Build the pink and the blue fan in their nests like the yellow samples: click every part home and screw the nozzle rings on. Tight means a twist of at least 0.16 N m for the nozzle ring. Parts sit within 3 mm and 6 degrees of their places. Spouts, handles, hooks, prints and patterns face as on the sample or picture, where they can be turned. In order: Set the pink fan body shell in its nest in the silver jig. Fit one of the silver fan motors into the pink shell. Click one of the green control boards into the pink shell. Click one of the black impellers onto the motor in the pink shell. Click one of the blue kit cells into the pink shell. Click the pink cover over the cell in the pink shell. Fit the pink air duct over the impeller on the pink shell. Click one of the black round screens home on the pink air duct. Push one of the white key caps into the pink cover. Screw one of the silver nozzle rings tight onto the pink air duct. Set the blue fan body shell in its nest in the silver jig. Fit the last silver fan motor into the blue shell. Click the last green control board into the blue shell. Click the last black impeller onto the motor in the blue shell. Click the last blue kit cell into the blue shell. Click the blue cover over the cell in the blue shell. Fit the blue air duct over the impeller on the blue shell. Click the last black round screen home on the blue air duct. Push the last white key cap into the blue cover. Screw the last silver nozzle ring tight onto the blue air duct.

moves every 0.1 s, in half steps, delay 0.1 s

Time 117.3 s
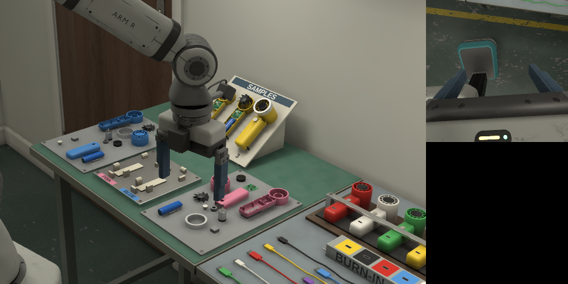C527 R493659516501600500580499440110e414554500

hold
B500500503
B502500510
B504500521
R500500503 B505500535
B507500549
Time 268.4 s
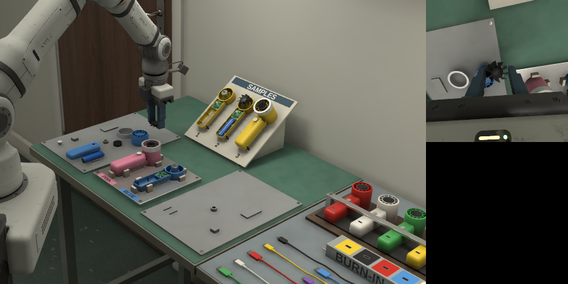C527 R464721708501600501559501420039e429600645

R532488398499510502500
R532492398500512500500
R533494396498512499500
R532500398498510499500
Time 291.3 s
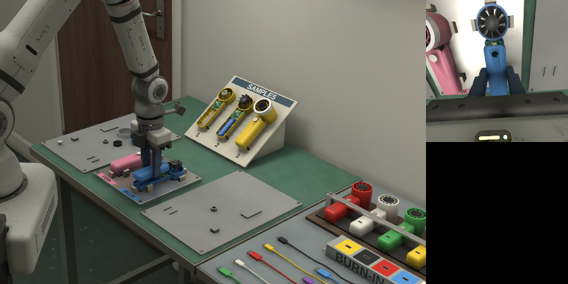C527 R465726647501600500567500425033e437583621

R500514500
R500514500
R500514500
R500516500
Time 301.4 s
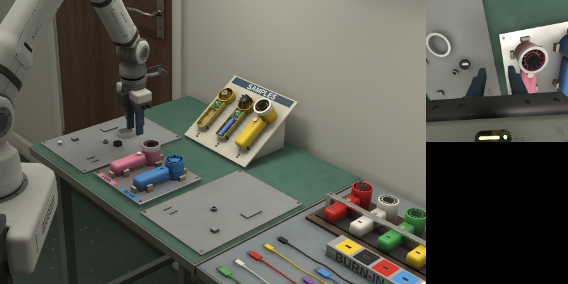C527 R449719692500600500559500419037e421589640

R448546554502510501500
R463542540502506501500
R480530522502504501500
R490518510
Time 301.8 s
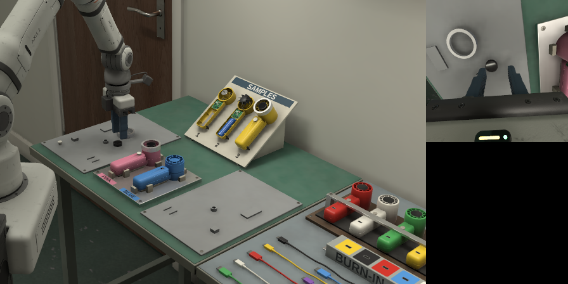C527 R439727703500600500554500416037e416598650

R496508502
hold
hold
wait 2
R500510500
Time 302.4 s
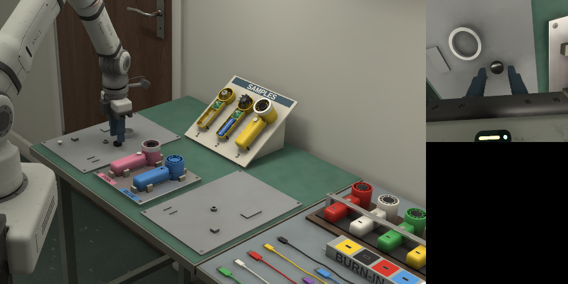C527 R436731706500600500552501415037e416600651

R500520500
R500520500
R500512500
R501506498
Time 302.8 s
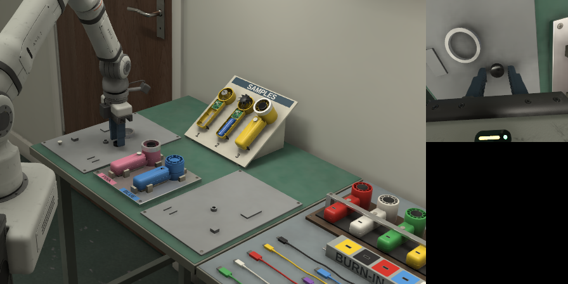C527 R436734706500600500552500415037e416602652

hold
R500502500
R500500500501500498483
hold
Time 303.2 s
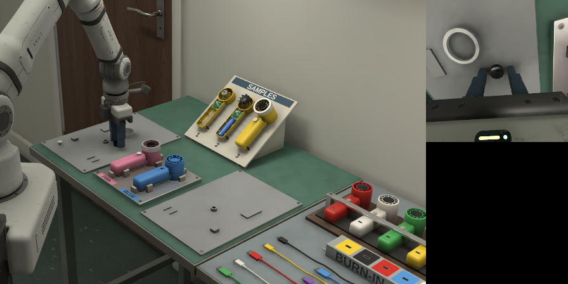C527 R437735706500600501552501415037e416602653

hold
hold
hold
hold
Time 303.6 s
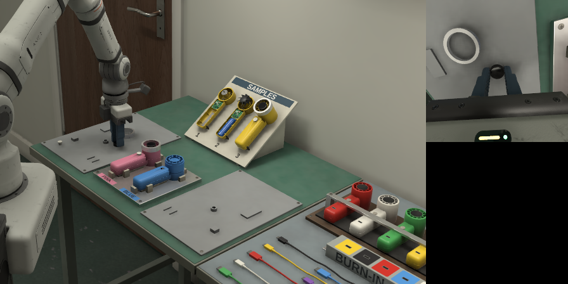C527 R437735706500600501553501415024e416602653

hold
R500500500500500500495
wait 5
R500490500
R500480500
R505466493
R512456486
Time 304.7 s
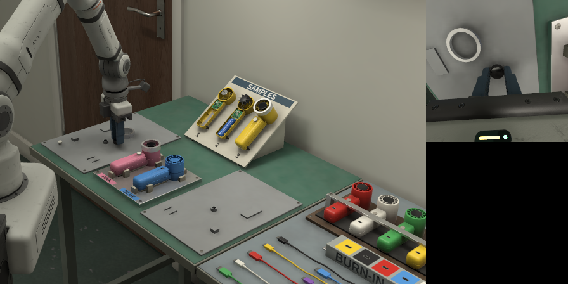C527 R437732705500600501553501415024e416601652

R530448467499496502500
R547446450497494500500
R563450434498494499500
R569460429500492500500
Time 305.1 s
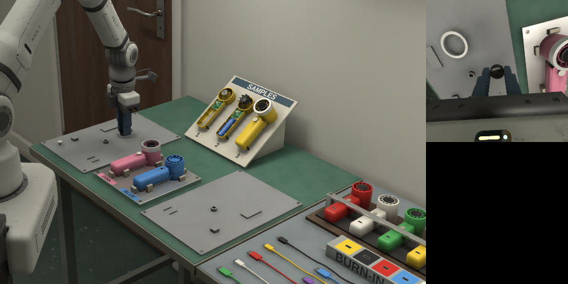C527 R444721698500600500555500416024e418593645

R573470424500492500500
R574476422500492500500
R574482422498492499500
R575488421498492499500
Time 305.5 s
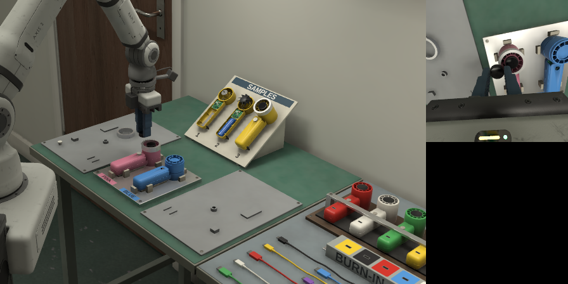C527 R459715681500600501560501420024e425585634

R574494422498492499500
R571502425500492500500
R559508436500492500500
R546514452
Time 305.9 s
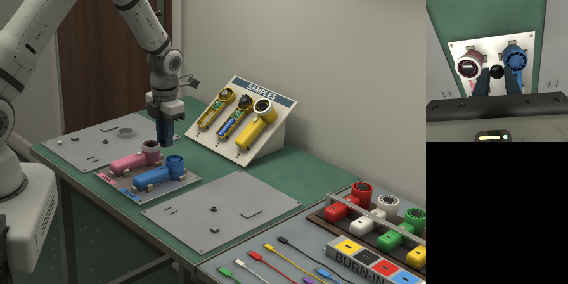C527 R475715665500600501564501423024e434583624

R527516472498498499500
R511514488
R502508497
hold
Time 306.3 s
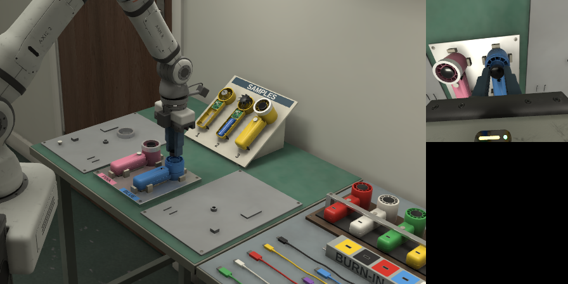C527 R479718660500600500566500425024e439585622

hold
hold
R499506502
R500514500
R500516500
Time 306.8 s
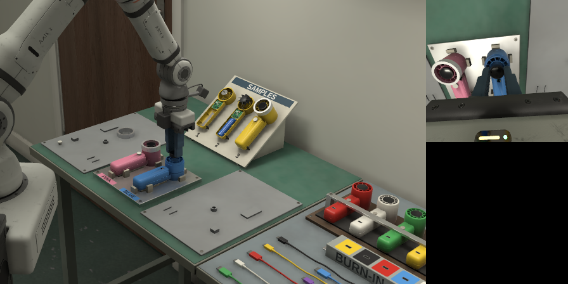C527 R479718660500600500566500424024e439585622

R500512500
R500508500
R500508500
hold
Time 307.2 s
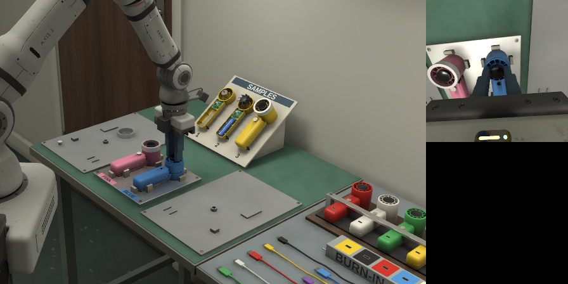C527 R479721660500600500566500424024e440587623

hold
hold
R500502500500500500511
hold
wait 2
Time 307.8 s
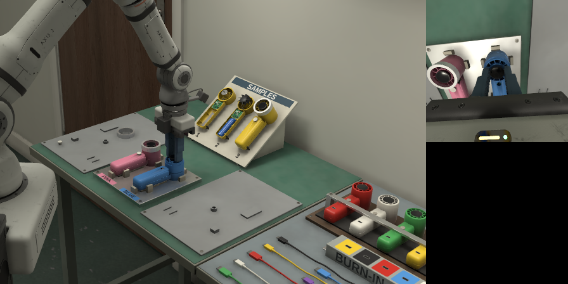C527 R480722660500600500566500424028e440587623

hold
hold
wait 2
R500490500
R500482500
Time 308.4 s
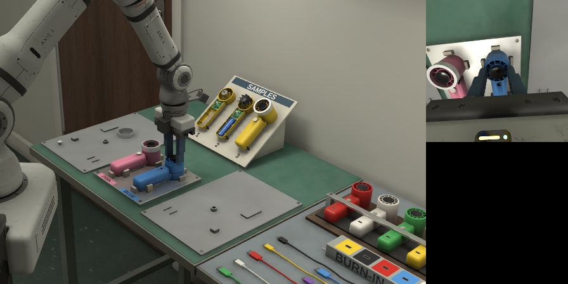C527 R480722660500600500566500424035e440587623

R500484500
hold
R500498500
R500498500500500500465
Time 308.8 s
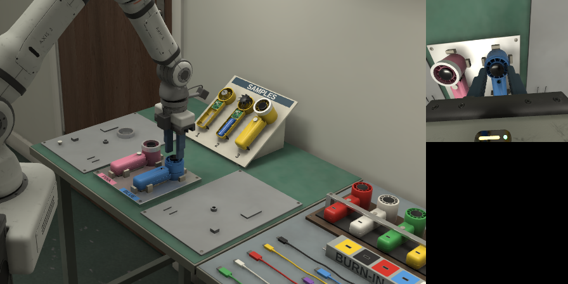C527 R480719660500600500566500424035e439586622

hold
hold
hold
hold
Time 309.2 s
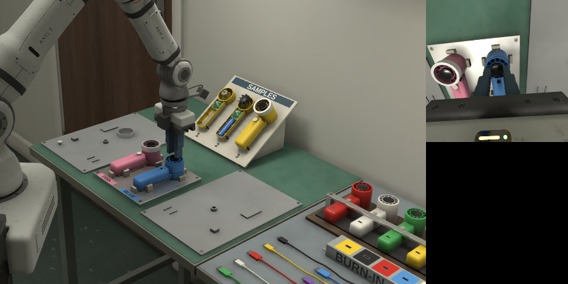C527 R480719660500600500566500424016e439585622

hold
hold
hold
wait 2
R501506498
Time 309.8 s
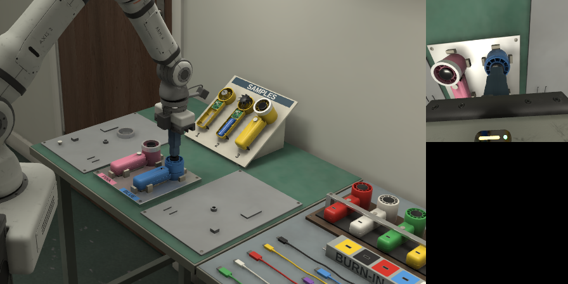C527 R480719660500600500566500424000e439585622

R500510497
R500516500
R500518500
R500524500
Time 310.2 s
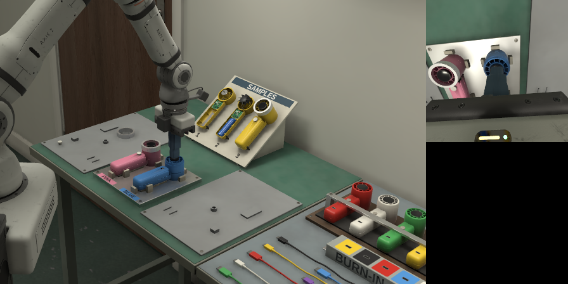C527 R480720659501600500566500424000e440586623

R500530500
R498528499
hold
hold
R498508499
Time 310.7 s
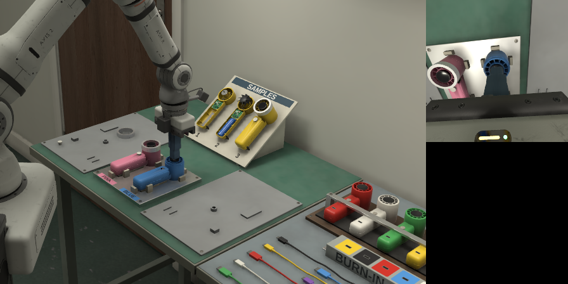C527 R480721660501600501566500424000e440587623

R494490501
R482476509
R462468520500500500525
R434478535
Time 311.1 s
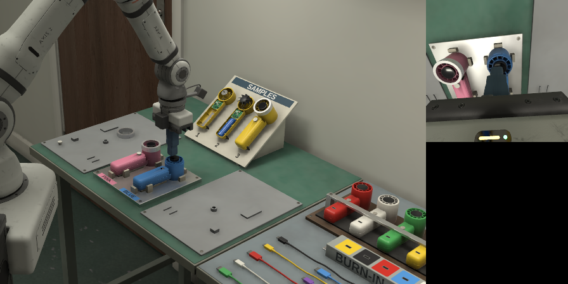C527 R477718661500600500566500425000e438585623

R415492545
R402500549
R401504551
R401510551
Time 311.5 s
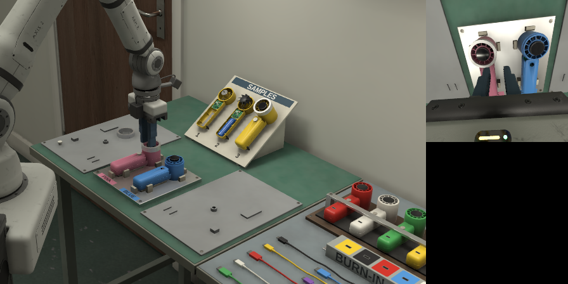C527 R459716670501600500566499424025e428582627

R400512552500498500500
R400514552
R401516551
R403518552502500501500
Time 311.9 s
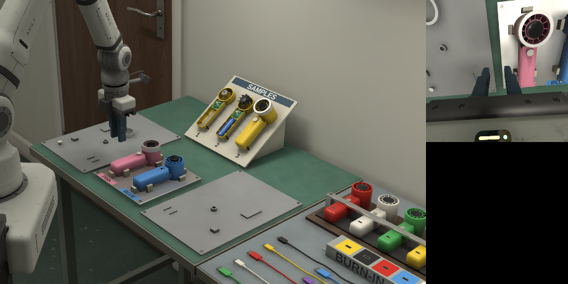C527 R440719680501600500566499425025e417582635

R403520552
R401522551
R402522549
R404524550
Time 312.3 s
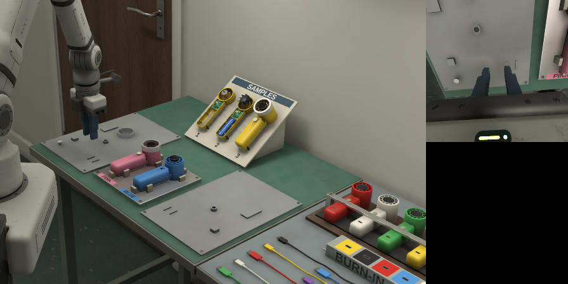C527 R417723693501600500566500425025e405586644

R408524548
R421524540
R439522531
R463518518
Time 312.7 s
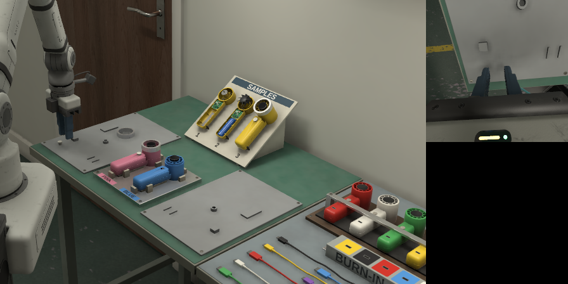C527 R399729702501600500566500425025e394592651

R480512511
hold
hold
hold
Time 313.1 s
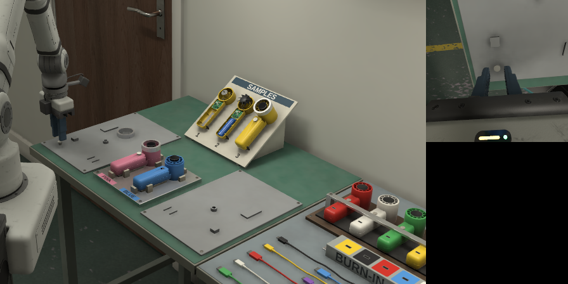C527 R395731704501600500566500425025e391595653

hold
R500510500
R500520500
R500518500
R500510500
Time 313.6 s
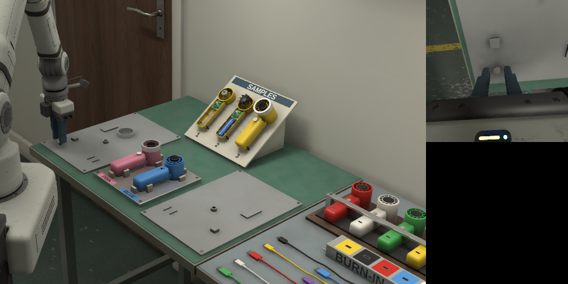C527 R395733704500600500566500425025e391596654

R500504500
R500504500
hold
R500500500500500500475
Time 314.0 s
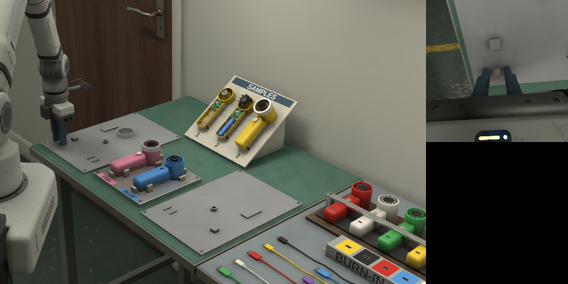C527 R395734704500600500566500425025e391597655

hold
hold
hold
hold
hold
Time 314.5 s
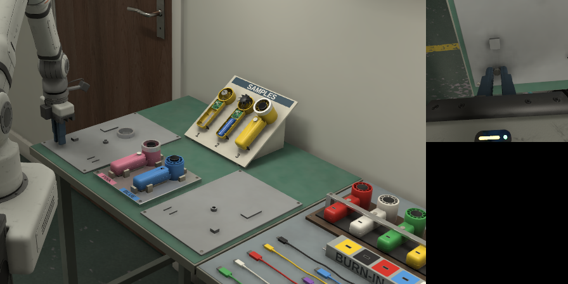C527 R395735704500600500566500425012e391597655

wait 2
R500490500
R504480498
R515478489
R530480477
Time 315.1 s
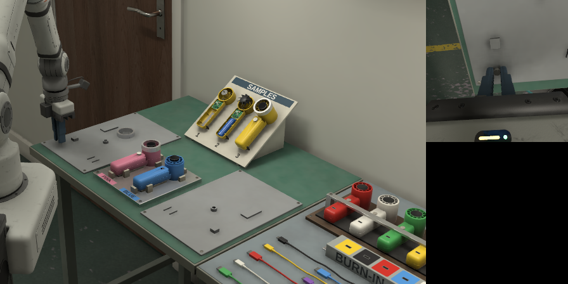C527 R395733704500600501566500425011e391596654

R554478465
R574476454
R586478443
R588480440
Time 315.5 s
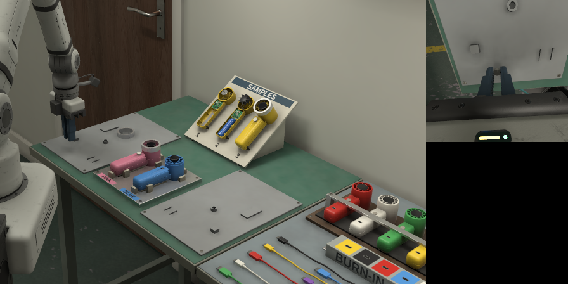C527 R406728697500600501566500425011e398590649

R590480441
R591482439
R592484438
R591484439
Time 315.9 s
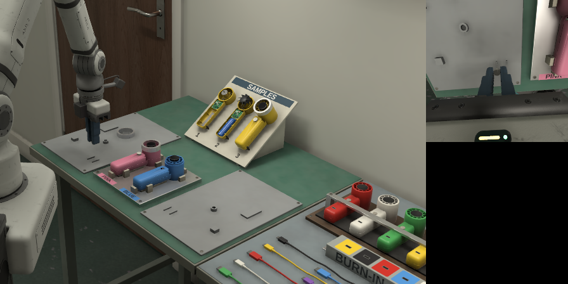C527 R425724685500600501566500425011e410585641

R591486439
R591486439
R593488440
R593490440
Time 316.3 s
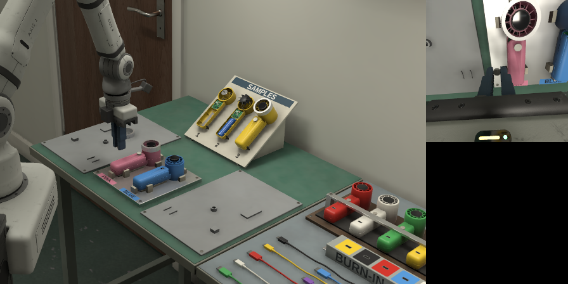C527 R444721671500600501566500425011e421581632

R590494441
R586498443
R573502451
R557508464
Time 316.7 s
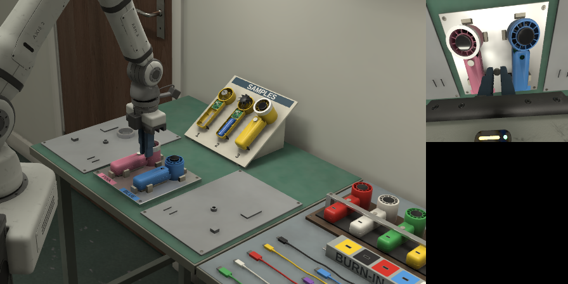C527 R463720659500600501566500425011e432581624

R535510478
R517510490
R505506496
hold
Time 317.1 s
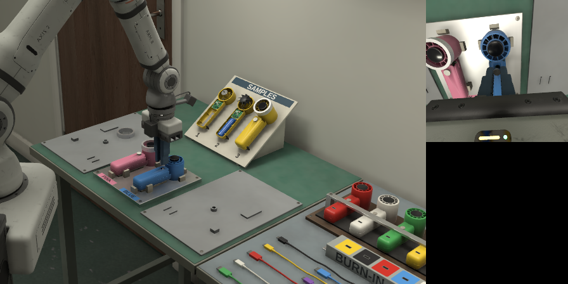C527 R472721653500600500566500425011e437583621

hold
hold
R499506502
R499512502
R500514500
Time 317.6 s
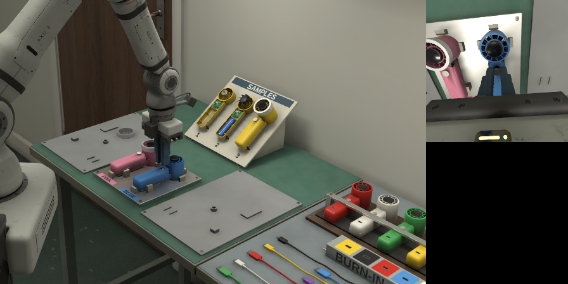C527 R472722653501600500566500425011e438583621

R500514500
R500514500
R500514500
R500514500
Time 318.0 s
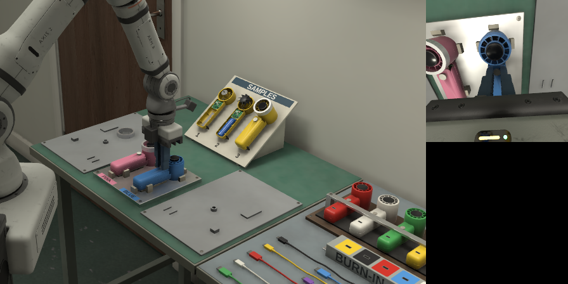C527 R472725653501600500566500425011e439585622

R500516500
hold
hold
R500508500
R500502500
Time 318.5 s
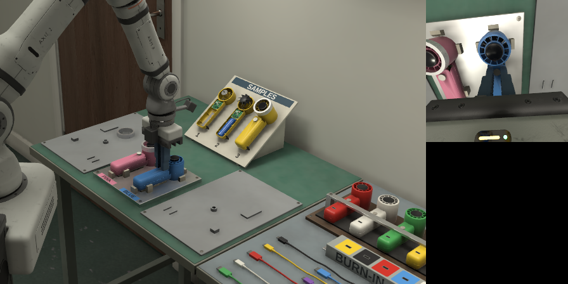C527 R472725653501600500566500425011e439586623

R500500500
R500500500500500500510
R500500500500500500508
hold
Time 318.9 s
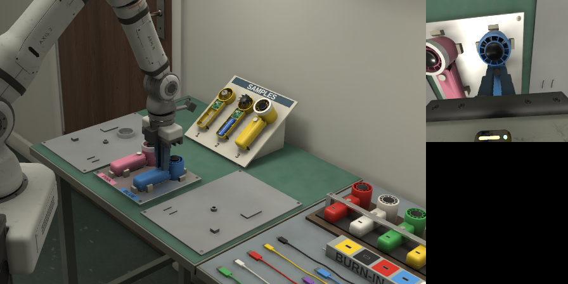C527 R472725653501600500566500425011e439585622

hold
hold
hold
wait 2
R500480500
